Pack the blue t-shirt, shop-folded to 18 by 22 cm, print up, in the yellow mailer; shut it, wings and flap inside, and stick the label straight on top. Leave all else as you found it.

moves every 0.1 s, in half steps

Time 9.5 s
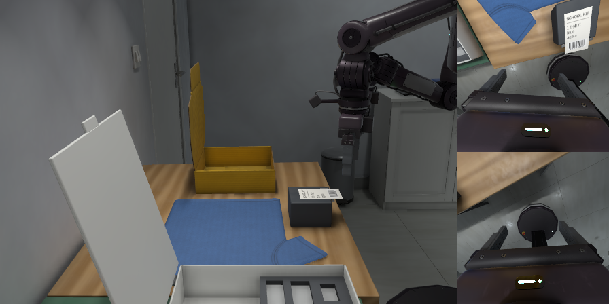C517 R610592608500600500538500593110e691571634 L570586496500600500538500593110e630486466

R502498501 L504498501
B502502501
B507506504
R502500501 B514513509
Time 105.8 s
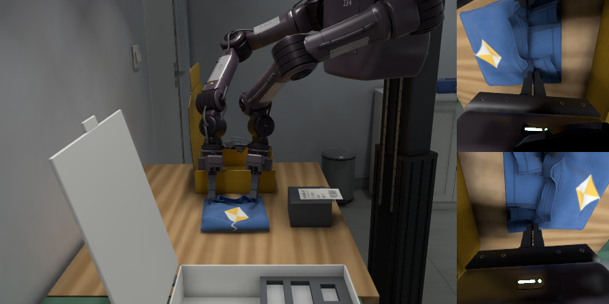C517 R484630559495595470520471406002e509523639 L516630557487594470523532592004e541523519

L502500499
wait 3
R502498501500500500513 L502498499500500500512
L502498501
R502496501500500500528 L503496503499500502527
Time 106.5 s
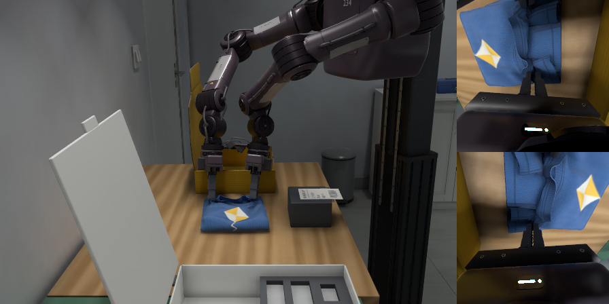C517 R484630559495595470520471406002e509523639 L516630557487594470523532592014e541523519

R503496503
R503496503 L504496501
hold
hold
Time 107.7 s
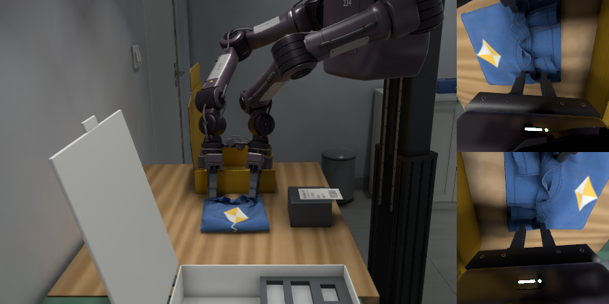C517 R484629559496596471520472406030e508522638 L516629556486595472523531592031e541522517

R506480481511502497484 L499480483511496504490
R506482479514502496500 L497482482513496504500
R506486481514502496495 L496486480515498505489
R506490481514502496500 L498492480516498503500
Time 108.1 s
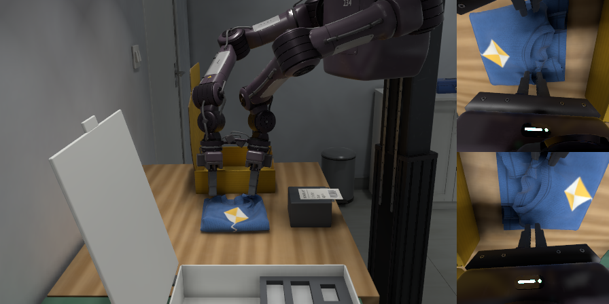C517 R485625554498598480517481403008e507521630 L515625552484597481520522596009e541519505

R506496479514504496500 L497496482516496503500
R507504477516504496500 L495502482516496503500
R506508479516504496492 L494510479516496503491
R505512483516504496500 L496514480516496503500
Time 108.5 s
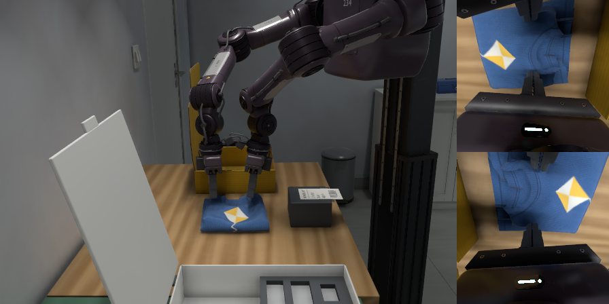C517 R486626550501600492514492401000e507521617 L513626548483598492517511598000e543518493

R506514487514502496500 L498516487516498503500
R506516494509502497500 L498516493511498504500
R503518503 L499518502506498502500
R503518509502500501500 L501518509502500501500
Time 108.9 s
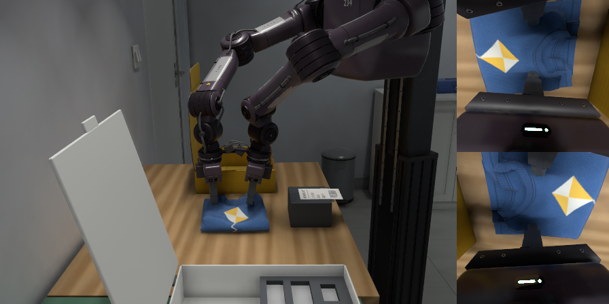C517 R487630548503600499512499401000e509523608 L512630546481598501515502599000e546520487

R502516513 L503518511
R502510513 L502510513e495504515
R502504515 L504504514
R503502518 L504500516
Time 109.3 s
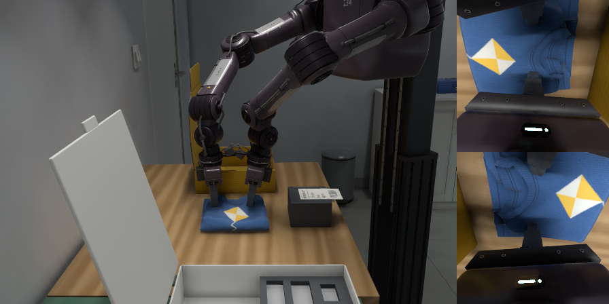C517 R486633551503600500512499401000e509525609 L512633549481598501515502599000e546522490

R504500522 L502500521
R505500525 L503500524
R503498526 L503500524
R503498524 L503498524
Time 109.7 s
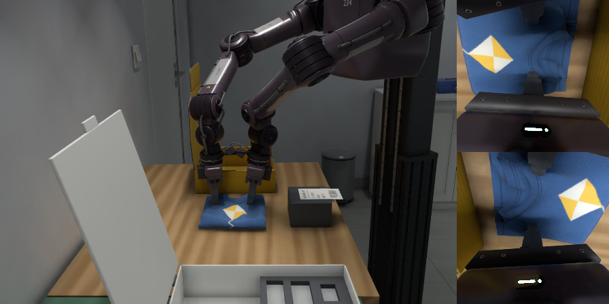C517 R487633556503600500512499401000e508524614 L513633554481598501515502599000e545523494

R504498522 L503498524
R503500524 L503498524
R503500524 L504498522
R503498526 L503500524
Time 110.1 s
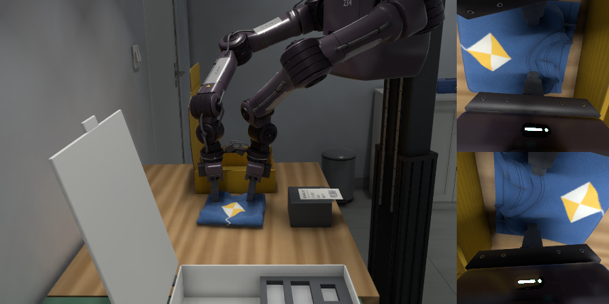C517 R487633561503600499512499401000e508524620 L513633559481598501515502599000e544525498

R504498526 L504500526e494502525
R504498526 L503498524e495500524
R503498524 L502498521e496502520
R503498518 L503498518
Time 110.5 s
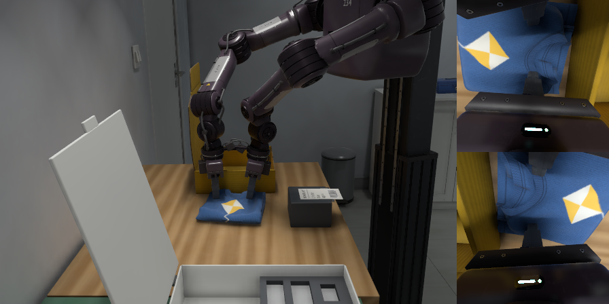C517 R487633566503600499512499401000e507523625 L513633565481598501515502599000e543525503

R502498513501500498510 L503498511500500500510
R502494507502502501509e497492495 L503494505501498498509
R500490500501504502517 L506490502501496496517
R497482497501506504500 L507480498501496496500
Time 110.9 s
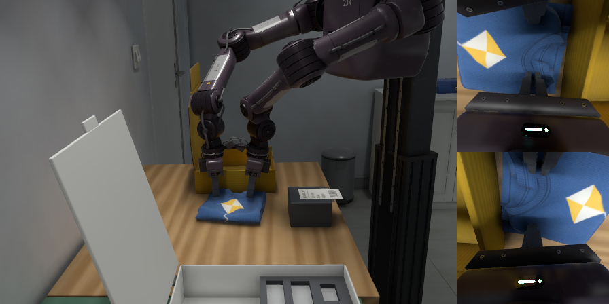C517 R487632568503600500511500401000e507522626 L513632567483598501514502599010e543525504

R494474498501506504526 L507474496501496496516
R493474496499506502500 L507474496501496496500
R494478494499506502529 L508478494499494496529
R495480490501506504500 L505482489499494496500
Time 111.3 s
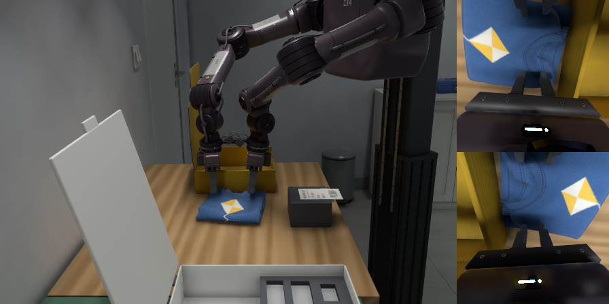C517 R485627568501600500506500400031e506519628 L515627566486599500510501599036e543524502

R496484486501504504515 L507486485501494496510
R497488482501504504500 L505488483501494496500
R498490480501504504504 L504492480501496496504
R498494485 L503494482501496498500
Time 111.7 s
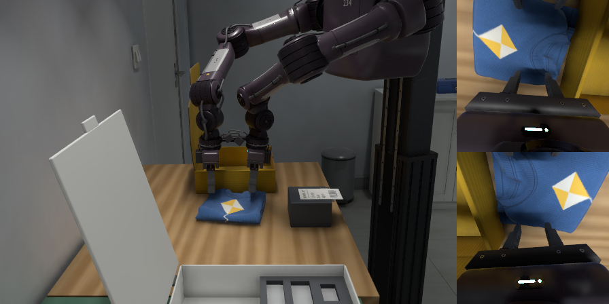C517 R484624564497600500503500400050e506519625 L515625562489599501506500600050e543523499

R499496489 L504496489
hold
R502498499499502502500 L502498499
hold
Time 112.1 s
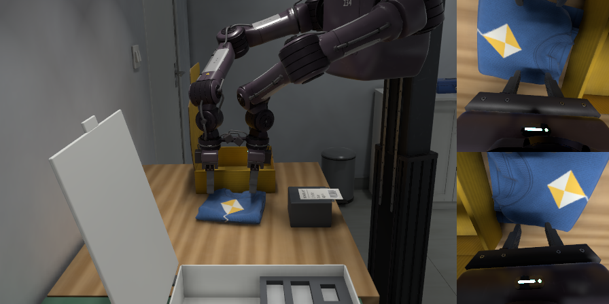C517 R483624563496600500502500400050e506519624 L515624561489599500505500600050e543522497

R502500501500500500500
hold
L502500499
hold
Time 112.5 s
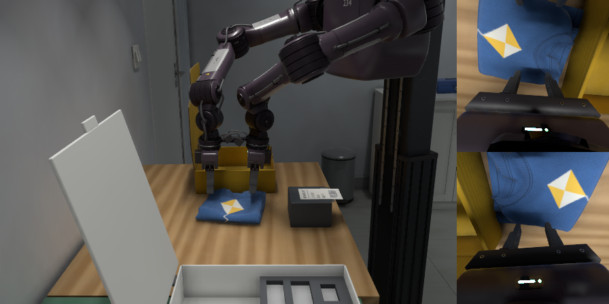C517 R483624563497600500502500400050e506519624 L515624561489599500505500600050e543522497

R506504500 L504506499501502498500
R509510499500502500500 L505512497501504498500
R511518499500504500500 L506518495498508499500
R511522497500506500500 L506522495498510499500
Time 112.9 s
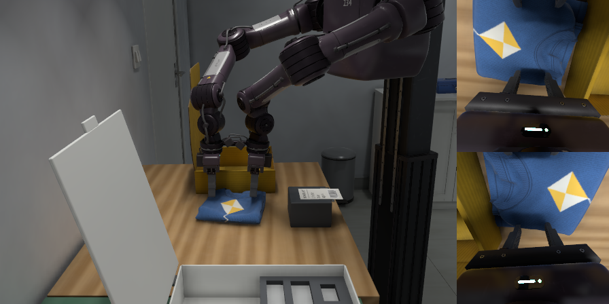C517 R485628563497600500500500400050e506520624 L516628560490600500509501600050e544523498

R509522497500506500500 L505522497500510500500e498500508
R509522497500504500500 L504522495501510498500e498502508
R505518497499504502500 L503518497
R502516499 L502516499500502500500
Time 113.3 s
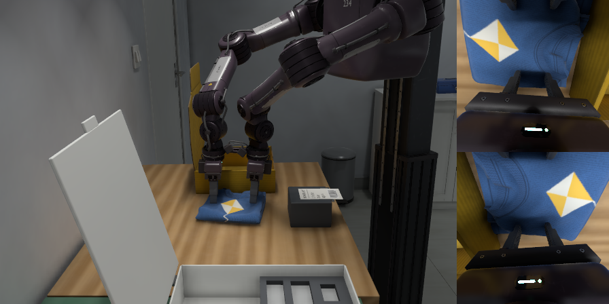C517 R486632562496600500496500400050e507524622 L516632560491600501515500599050e544525499

R502512499500502500500 L502512499
R503508497500502500500 L503510497
R501504490 L502504494500498500500
R502502486500498500500 L500500492500496500500
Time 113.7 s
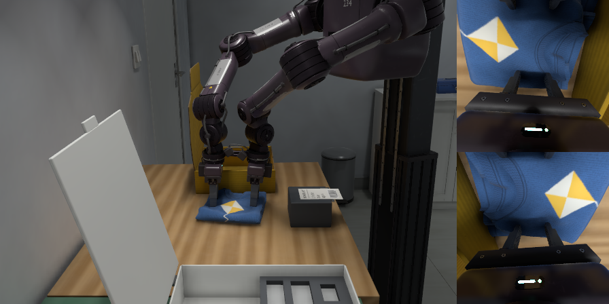C517 R486634561497600500496500400050e508525620 L516634559491600501514501599050e544526499

R501500482 L502500488500496500500
R501498477500498500500 L501500484500496500500
R502498473500496500500 L501498482500496500500
R502500473 L501498482
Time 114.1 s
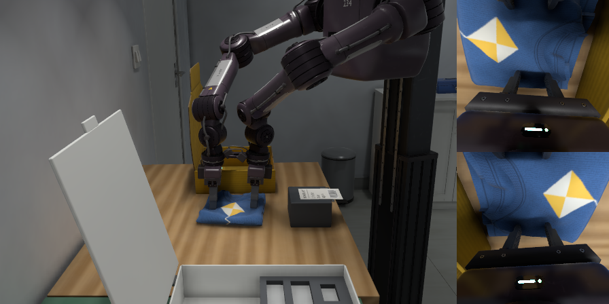C517 R486634556497600500498500400050e508526616 L516634556492600500511501599050e545526497

R502500473500498500500 L501500484500496500500
R501498475 L501500484
R501498475499498502500 L503498484502496501500
R502500473499496502500 L501498484502496501500
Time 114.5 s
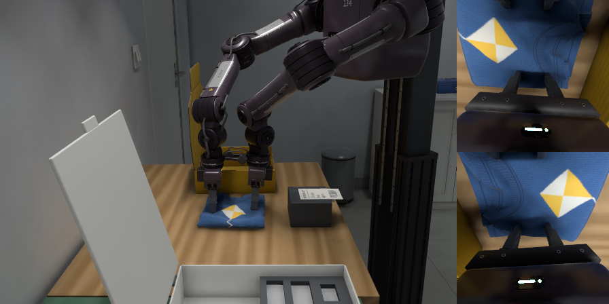C517 R485634550496600500500500400050e510526610 L516634552491600501508500600050e546525494

R502500473 L501500484500496500500
R501498475500498500500 L502500486500496500500
R501498484500498500500 L502498488500496500500
R500498492500498500500 L502496492
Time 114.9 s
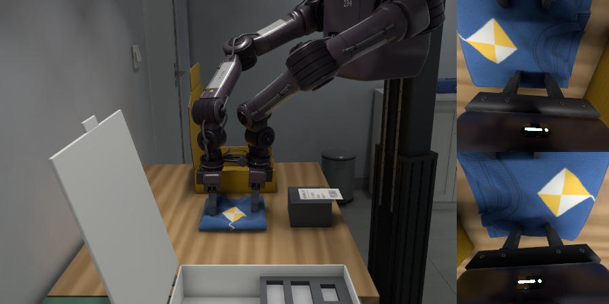C517 R485634545497600500502500400050e511526605 L516634549491600501505500600050e547525491

R501492496 L501492496500498500500
R500484500 L502486501
R501478502 L502480501
R503476503 L502476501e494482498
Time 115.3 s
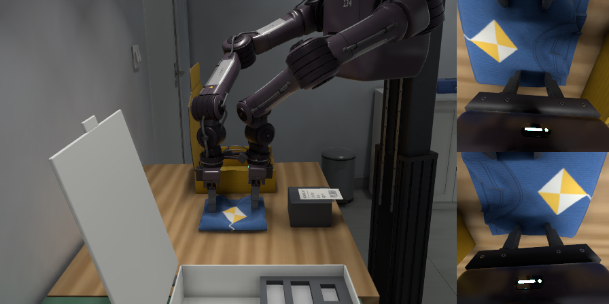C517 R485631545497600500502500400050e510525605 L516631549492600501505500600050e547524490

R503478505 L501478502
R503482509500502500500 L503482505
R502484520 L503486509
R503486526500502500500 L500486513
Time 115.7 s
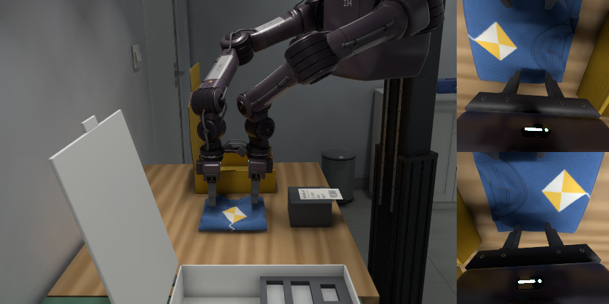C517 R485627548497600500501500400050e509523609 L516627550492600501505500600050e546521490

R503488532500504500500 L502488515
R505490533 L503490518
R504492528500502500500 L504492516
R504494522 L503494511
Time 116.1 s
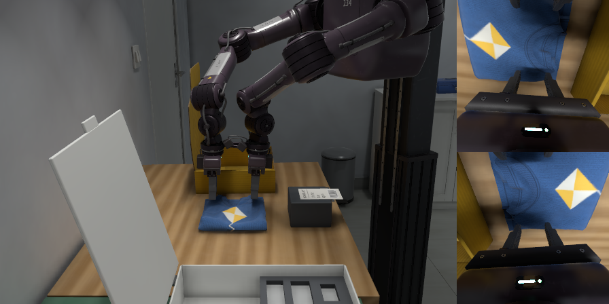C517 R485625554497600500499500400050e507522616 L516626554492600501505500600050e545521492

hold
hold
hold
hold
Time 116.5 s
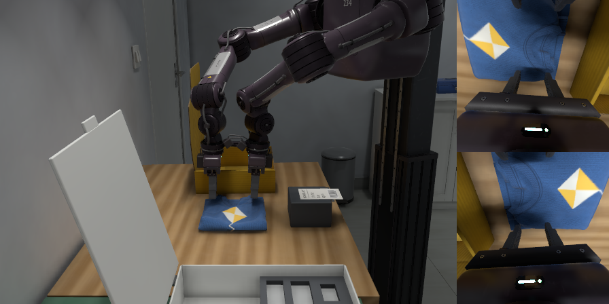C517 R485625555497600500499500400050e507521617 L516625554492600501505500600050e545521492

R502502507498502499500 L503502503498500499500
R499506510497502497505 L506508508497500497505
R498510514495502494500 L507512512495500496500
R498512514494504494507 L507516512493500496507
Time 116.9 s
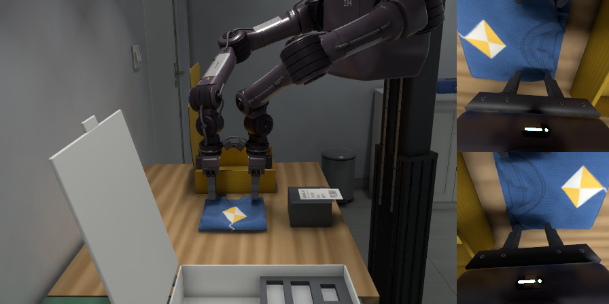C517 R485627557500600498497498400050e507522620 L517628556494600498505503600050e544522496

R498516512494504494500 L506518508494500494500
R502518507495502494500 L505520506495500496500
R503522505497502497500 L503520503496500499500
R504522501496500501500 L504520501
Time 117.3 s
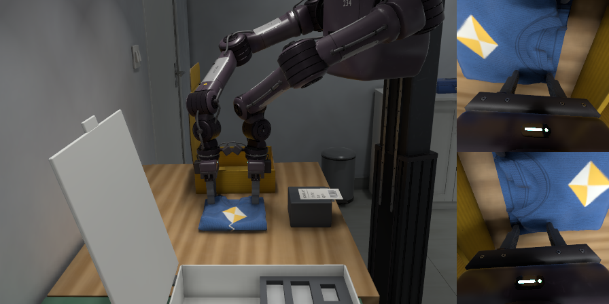C517 R485632559503600494495494400057e508525622 L517632557497600494505506600057e543525502

R502516501 L502514499498500499500
R502512501 L502510499
hold
hold
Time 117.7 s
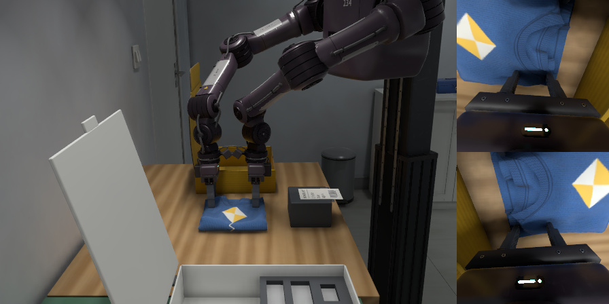C517 R485634559502600493495493400057e508526622 L517634557497600493505507600057e544527503

hold
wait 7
R504500499 L502502501
R504502499 L502504499
R502504499 L502506499
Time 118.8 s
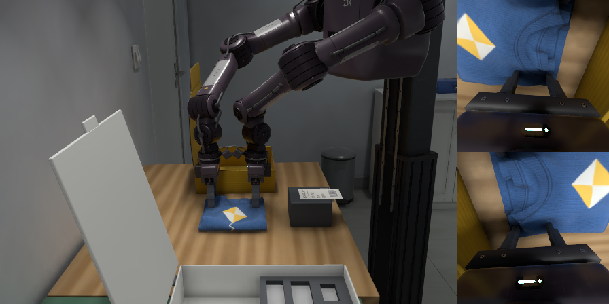C517 R485635559502600493495493400057e508526622 L517635557497600493505507600057e544527504

L502506499
R502502501 L502506499
R502502501 L502506499
R502502499
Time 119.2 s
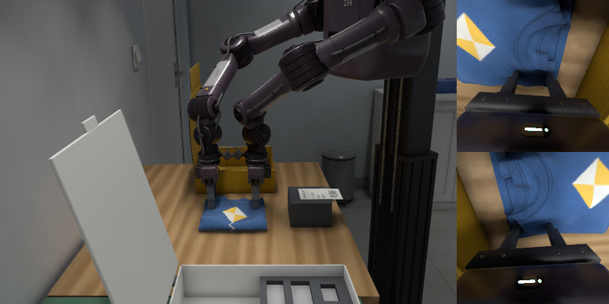C517 R485635559502600493495493400057e509527621 L517636557497600493505507600057e544528504

R502504499
hold
R502502501500500500496 L502506499500500500493
R502504499500500500493 L503506497
